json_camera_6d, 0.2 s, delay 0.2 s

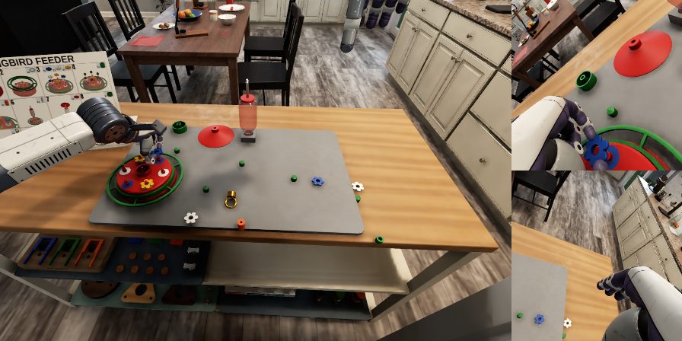R 139 -194 324, 0 69 72, 46 -64 62, 96, tips 15 -12 123, 21 106 124, 4 106 125, -13 107 122, -28 104 102. L -289 -47 698, 0 67 74, -5 74 -67, 14, tips 17 -26 106, 18 -66 108, 6 -45 65, -10 -42 58, -21 -41 53. Base. Head 2 46. Camera 543, 0 -69 -72
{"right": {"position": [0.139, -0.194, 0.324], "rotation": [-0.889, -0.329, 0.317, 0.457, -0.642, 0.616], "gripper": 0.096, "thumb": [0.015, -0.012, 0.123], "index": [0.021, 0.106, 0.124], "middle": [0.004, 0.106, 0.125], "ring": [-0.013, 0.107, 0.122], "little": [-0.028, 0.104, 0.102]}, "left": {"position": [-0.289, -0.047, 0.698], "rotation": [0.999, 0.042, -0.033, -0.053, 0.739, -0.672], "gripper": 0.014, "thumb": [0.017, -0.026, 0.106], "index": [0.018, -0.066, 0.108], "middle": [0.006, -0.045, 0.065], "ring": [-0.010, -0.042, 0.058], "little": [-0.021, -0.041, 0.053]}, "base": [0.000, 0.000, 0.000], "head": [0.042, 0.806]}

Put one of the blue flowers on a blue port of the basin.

{"right": {"position": [0.139, -0.194, 0.324], "rotation": [-0.889, -0.329, 0.317, 0.457, -0.642, 0.616], "gripper": 0.096, "thumb": [0.015, -0.012, 0.123], "index": [0.021, 0.106, 0.124], "middle": [0.004, 0.106, 0.125], "ring": [-0.013, 0.107, 0.122], "little": [-0.028, 0.104, 0.102]}, "left": {"position": [-0.289, -0.032, 0.711], "rotation": [0.999, 0.043, -0.033, -0.054, 0.739, -0.672], "gripper": 0.000, "thumb": [0.017, -0.027, 0.105], "index": [0.018, -0.062, 0.106], "middle": [0.006, -0.045, 0.064], "ring": [-0.010, -0.042, 0.058], "little": [-0.021, -0.041, 0.053]}, "base": [0.000, 0.000, 0.000], "head": [0.042, 0.806]}
